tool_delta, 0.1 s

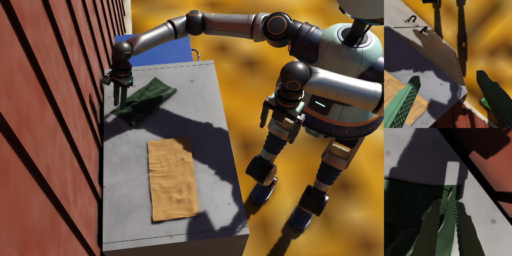R -273 1149 907, -17 96 -23, -80 0 59, 20. L 235 904 618, 0 100 0, 82 0 -58, 80. Camera 1178, 0 82 57, 100 0 0

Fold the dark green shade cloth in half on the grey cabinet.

R507492489504497486494 L500500500
